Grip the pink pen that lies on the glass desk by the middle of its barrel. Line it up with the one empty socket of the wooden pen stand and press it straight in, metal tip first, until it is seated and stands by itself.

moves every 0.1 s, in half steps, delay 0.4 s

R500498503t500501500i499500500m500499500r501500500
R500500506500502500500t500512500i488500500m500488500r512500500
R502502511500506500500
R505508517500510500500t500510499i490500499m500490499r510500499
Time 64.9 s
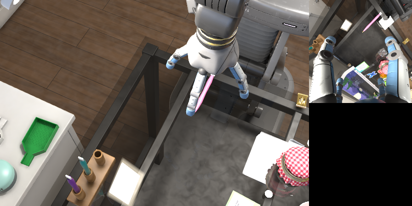C562 R526647339500600500590500456126t500427623i572500623m500572623r428500623e558581400

R506514522500514500500t500507499i490500499m500490499r510500499
R504520523500518500500t500506500i489500500m500489500r511500500
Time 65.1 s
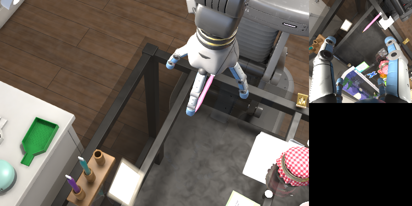C562 R526647339500600500590500456126t500429623i571500623m500571623r429500623e558581400

R504524526500518500500t500505500i488500500m500488500r512500500
R506530527500516500500t500505500i488500500m500488500r512500500
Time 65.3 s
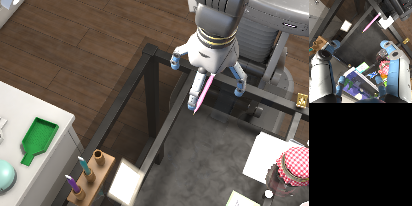C562 R526648341500600500589500453109t500439623i561500624m500561624r439500624e558581400

R506532527500516500500t500507500i488500500m500488500r512500500
R507534526500518500500t500508500i488500500m500488500r512500500
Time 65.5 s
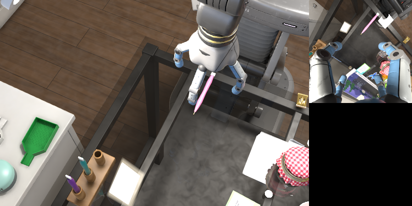C562 R527650343500600500586500448100t500443623i556500623m500556623r444500623e559580402

R507536526500518500500t500509500i488500500m500488500r512500500
R507538526500516500500t500509500i489500500m500489500r511500500
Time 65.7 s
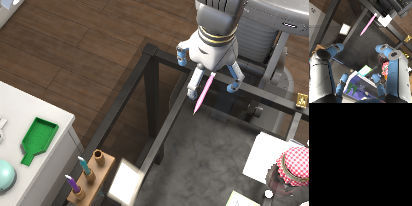C562 R527653345500600500583500444092t500445623i550500623m500550623r450500623e559579403

R504540526500516500500t500512500i495500500m500495500r505500500
R506540524500516500500t500512500i496500500m500496500r504500500
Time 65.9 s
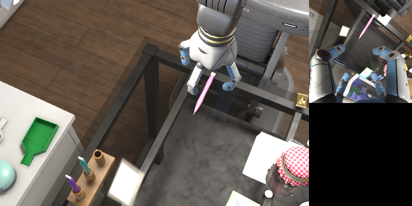C562 R528657348500600500578500438078t500450623i541500623m500541623r459500623e559578404

R506542524500516500500t500503500
R506542524500514500500t500507498i485500496m500485496r515500496
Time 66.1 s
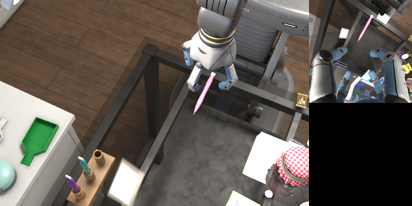C562 R529662351500600500574500433065t500456623i535500623m500535623r465500623e560577405

R504540523500514500500t500505500i499500500m500499500r501500500
R504540523500516500500t500511498i488500496m500488496r512500496
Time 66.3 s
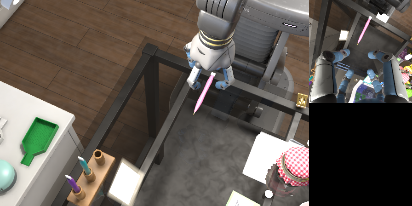C562 R529666353500600500570500428055t500463623i531500623m500531623r469500623e559577405

R504542523500516500500t500501501i506500502m500506502r494500502
R506542522500516500500i506500501m500506501r494500501
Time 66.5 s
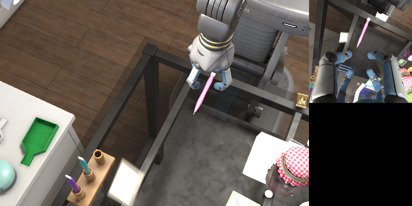C562 R530670355500600500566500425050t500467623i530500623m500530623r470500623e559577405

R506542522499518501500
R505538520499518501500
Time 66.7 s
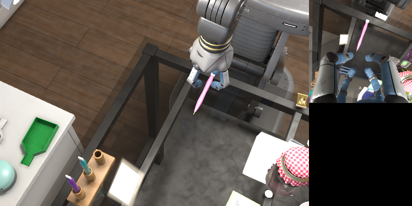C562 R530675357500600500562500422040t500470622i523500622m500523622r477500622e559578405

R505536520500516500500
R505534517500516500500
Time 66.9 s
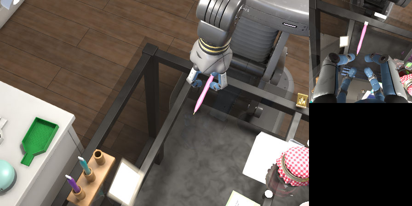C562 R531681360500600500556500417037t500474622i523500622m500523622r477500622e558579404

R503532516500516500500
R504526513500516500500
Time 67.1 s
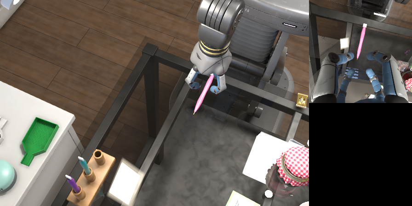C562 R531685362500600500550500414043t500472623i528500623m500528623r472500623e557579403

R501518510500514500500
R502514509500510500500
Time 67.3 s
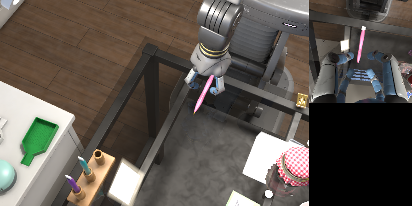C562 R532690364500600500545500411044t500471623i529500623m500529623r471500623e556581402

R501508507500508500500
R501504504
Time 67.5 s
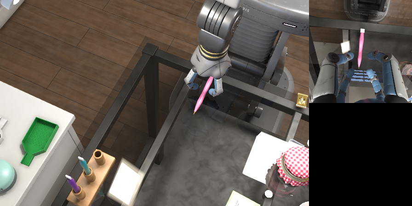C562 R532693365500600500539500408044t500471623i529500623m500529623r471500623e555582401

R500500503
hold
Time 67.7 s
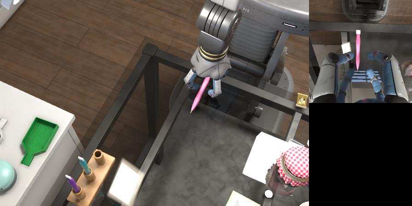C562 R532695366500600500536500407044t500471623i529500623m500529623r471500623e554583400

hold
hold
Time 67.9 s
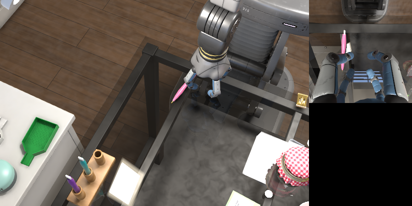C562 R532696366500600500532500405044t500471623i529500623m500529623r471500623e554583400

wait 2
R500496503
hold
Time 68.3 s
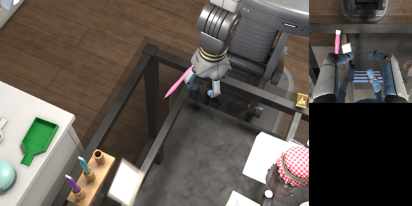C562 R532696366500600500532500405044t500471623i529500623m500529623r471500623e553583399

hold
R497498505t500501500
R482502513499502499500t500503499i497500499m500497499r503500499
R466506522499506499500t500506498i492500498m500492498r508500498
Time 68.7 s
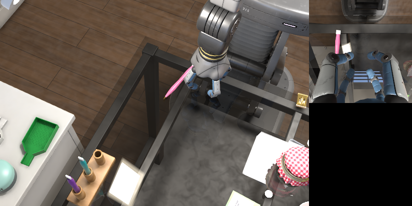C562 R532696366500600500532500405044t500471623i529500623m500529623r471500623e553583399

R455510527500512500500t500501500i498500500m500498500r502500500
R452514530501518501500t500504499i495500499m500495499r505500499
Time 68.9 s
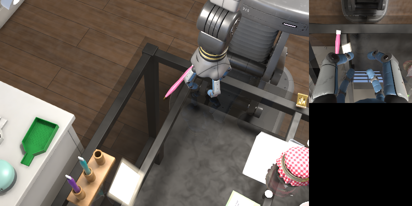C562 R532696366500600500532500405044t500471623i529500623m500529623r471500623e553583400

R457518527499524501500t500500501i500500501m500500501r500500501
R466522522499528501500t500498501i502500501m500502501r498500501
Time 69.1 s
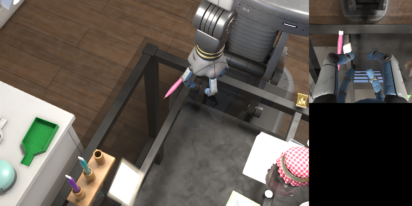C562 R530697368500600500531500405041t500473623i527500622m500528622r472500622e552583400

R476530516500520500500
R485536511500512500500
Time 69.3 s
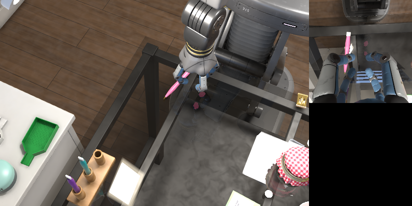C562 R526698370501600500528500404036t500475622i524500622m500524622r476500622e549584401

R494532505
R499522501
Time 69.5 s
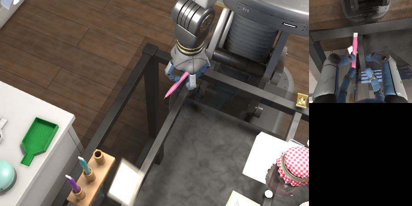C562 R520700373500600499517499401034t500476622i524500622m500524622r476500622e546586402

R500510503
Rt500506500i495500500m500495500r505500500
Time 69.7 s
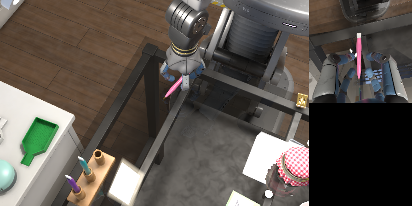C562 R518704375501600500510500401038t500474623i526500623m500526623r474500623e543588401

Rt500511500i489500500m500489500r511500500
Rt500511500i489500500
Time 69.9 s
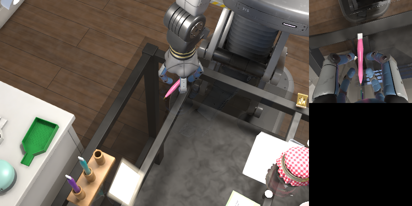C562 R517707375500600500509500400039t500474623i526500623m500526623r474500623e541591400

Rt500508500i492500500m500492500r508500500
Rt500503499i495500498m500495498r505500498
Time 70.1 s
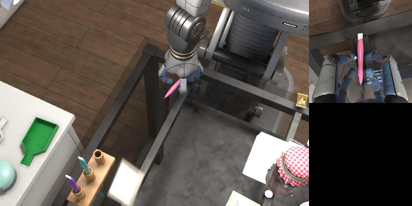C562 R517707375500600500509500400039t500474623i526500623m500526623r474500623e541591400

Rt500505497i492500496m500492496r508500496
Rt500507496i489500494m500489494r511500494
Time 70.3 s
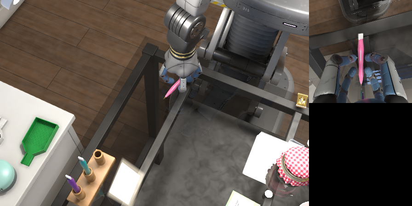C562 R517707375500600500509500400025t500481623i520500623m500520623r480500623e541591400

R501496499500500500500r509500495
R501484499m500491496
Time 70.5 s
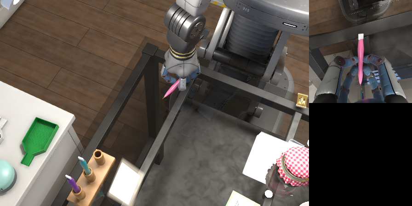C562 R517707375500600500509500400018t500485623i516500623m500516623r484500623e541591400

R501466501i491500496r508500496
R501454504
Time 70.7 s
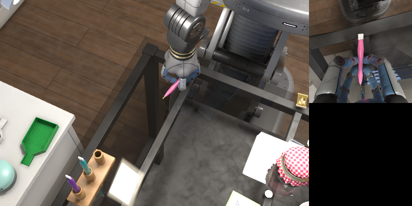C562 R517708375500600500509500400015t500486622i515500622m500515622r486500622e541591400

R500452503
R500458500
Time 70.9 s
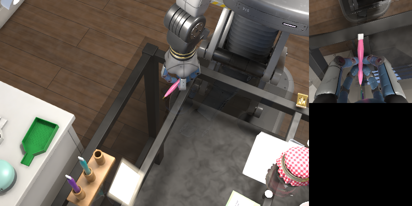C562 R517708375500600500509500400014t500486621i514500621m500514621r486500621e541591399

R500476500
R500490503
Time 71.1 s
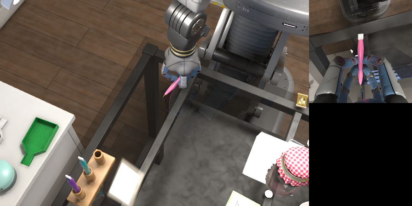C562 R517705375500600500509500400015t500486622i514500621m500514621r486500621e542589401

hold
hold
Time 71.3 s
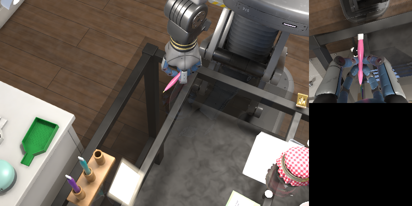C562 R517698375500600500509500400015t500486622i514500621m500514621r486500621e544586403

R499490499507494505500
R496480496512486508500
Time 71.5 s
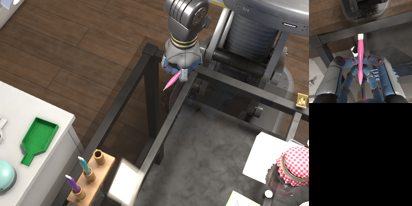C562 R517697375500600500509500400015t500486622i514500621m500514621r486500621e545584404

R493472490518480511500
R491470487523476514500
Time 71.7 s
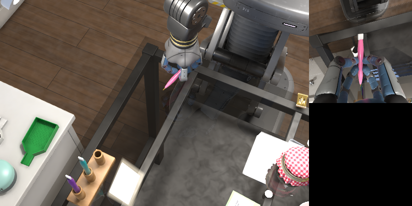C562 R517696375500600500509500400015t500486622i514500621m500514621r486500621e546584404

R488468484525474516500
R487468482523472517500
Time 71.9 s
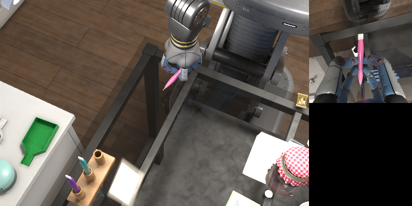C562 R517696375499600502510502401014t500486622i514500621m500514621r486500621e546584404

R484470479522472515500
R484472476523474514500
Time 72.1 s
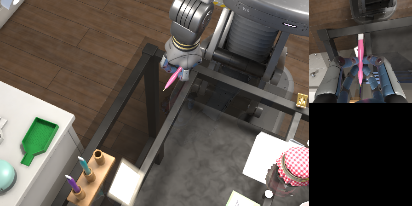C562 R516692373493599510520511403014t500486622i514500621m500514621r486500621e548584403

R483474475525474516500
R480476475525474516500
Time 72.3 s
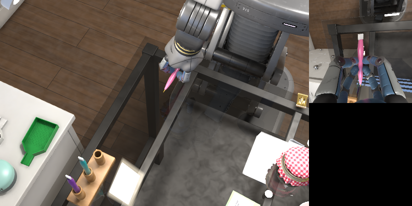C562 R514689372486597518528521406014t500486622i514500621m500514621r486500621e550584401

R480476472523474517500
R479478471523474517500
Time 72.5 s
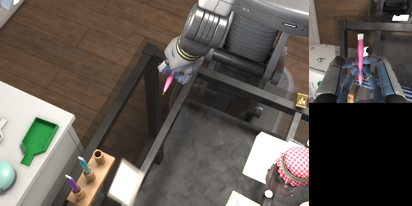C562 R513686369478595524536531412014t500486622i514500621m500514621r486500621e552585398

R479480471525474516500
R475480469523474514500
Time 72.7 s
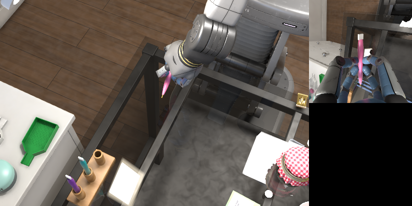C562 R511683366470591530543541419014t500486622i514500621m500514621r486500621e553586395

R475482469522472515500i491499496m501491496r507499497
R475482469523472517500
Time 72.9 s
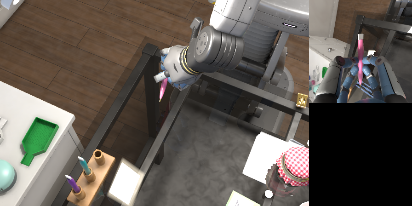C562 R508681363461586534547550428014t500486622i514500621m500514621r486500621e554589392

R475484466525474516500
R474486465523474514500i491499495m501492496r508499496
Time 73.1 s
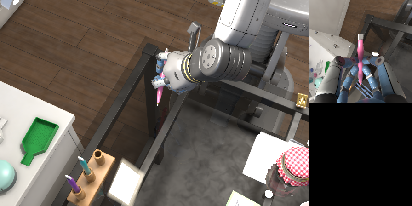C562 R506678360453580538551559438014t500486622i514500621m500514621r486500621e555591389

R472486466523474517500i491499495m501492496r508499496
R472488469523472517500i491499495m501492496r508499496
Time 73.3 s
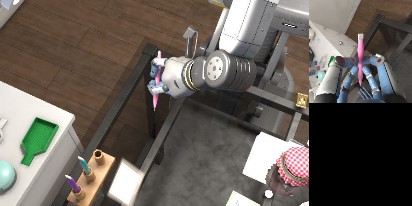C562 R503677357447575539553565445014t500486622i514500621m500514621r486500621e556594386

R473490467522472515500i491499496m501492496r508499496
R471490467522474515500i492499496m501492496r508499496
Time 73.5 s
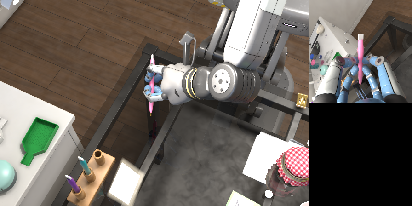C562 R500675352437567540554574460014t500486622i514500621m500514621r486500621e556598383

R471492467523474517500i492498496m501492496r508498496
R472492469525472516500i491498496m501492496r508498496
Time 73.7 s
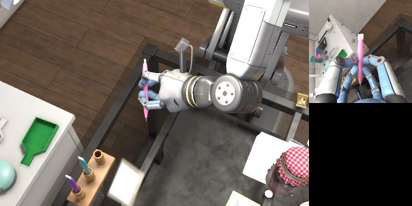C562 R497674349431561539553579469014t500486622i514500621m500514621r486500621e556602381

R473494470523472514500i491498496m501492496r508498496
R473494470522472515500i491498496m501492496r508498496
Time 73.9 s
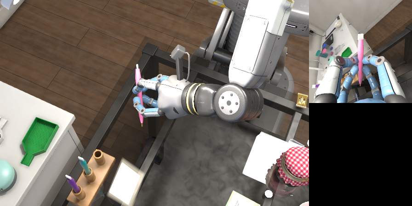C562 R494672344422552536550585485014t500486622i514500621m500514621r486500621e557605379

R472496472523472517500i491498496m501492496r508498497
R472498472525474516500i491498496m501492496r508498497
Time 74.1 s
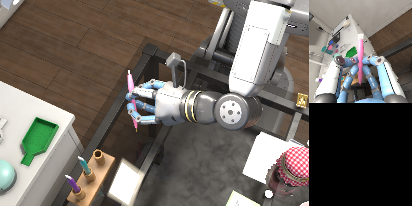C562 R490672340416544532545589497014t500486622i514500621m500514621r486500621e557609377

R472498474523474514500i491498496m501492496r508498496
R473498476522472515500i491498496m501492496r508498496
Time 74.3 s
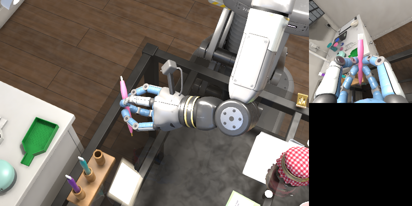C562 R487671337411536527540591509014t500486622i514500621m500514621r486500621e556611375

R473500479523472517500i491498496m501492496r508498496
R474502480525474516500i491498495m501492496r508498496
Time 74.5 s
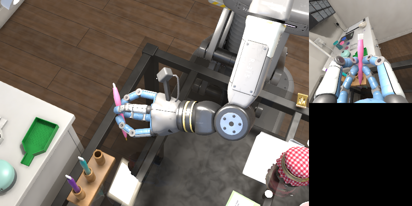C562 R485671334407530522535592519014t500486622i514500621m500514621r486500621e556614375

R476502482523474514500i491498495m501492496r508498496
R478502485522472515500i491498496m501492496r508498496
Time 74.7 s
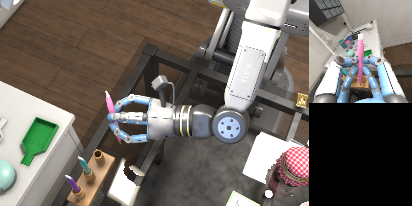C562 R482670330404524516527591530014t500486622i514500622m500514621r486500622e555617374

R478504487522472515500i491498496m501492496r508498496
R479504489523474514500i491498496m501492496r508498496
